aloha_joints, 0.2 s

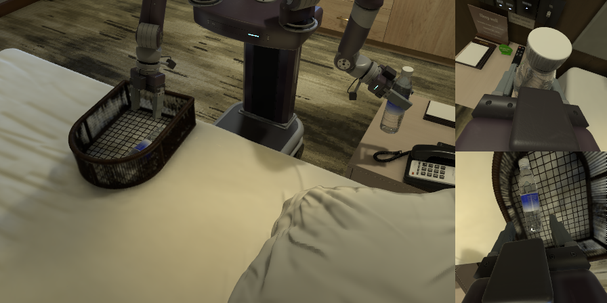R joints -16 56 -8 92 -11 24 24, 578 -61 174, 28 0 -96, 1 -100 0, 73. L joints 61 38 29 123 36 -72 8, 145 601 192, -15 88 -45, 98 18 1, 59. Torso joints 537. Camera 1276 675 912, -62 -39 -68, -53 85 -1
[1.068, 0.667, 0.501, 2.151, 0.630, -1.251, 0.131, 0.62, -0.271, 0.983, -0.136, 1.613, -0.187, 0.411, 0.423, 0.77, 0.537]

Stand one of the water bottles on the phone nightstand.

[1.206, 0.692, 0.491, 2.104, 0.630, -1.224, 0.109, 0.53, -0.271, 0.983, -0.136, 1.613, -0.187, 0.411, 0.422, 0.77, 0.538]
